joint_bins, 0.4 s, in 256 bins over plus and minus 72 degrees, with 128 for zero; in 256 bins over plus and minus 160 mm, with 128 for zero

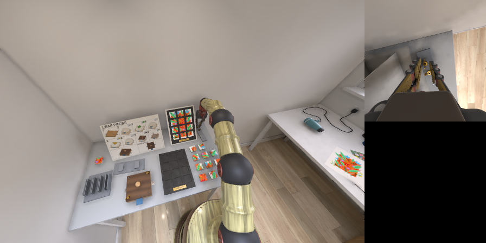R joints 3 54 22 47 8 57 -8, 817 -11 43, 1 11 -99, 1 -99 -11, 24. Torso joints 253. Base. Camera 62 186 925, 68 -4 -73, -6 -100 0

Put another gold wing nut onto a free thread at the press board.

128 129 128 128 128 127 128 46 128 128 128 128
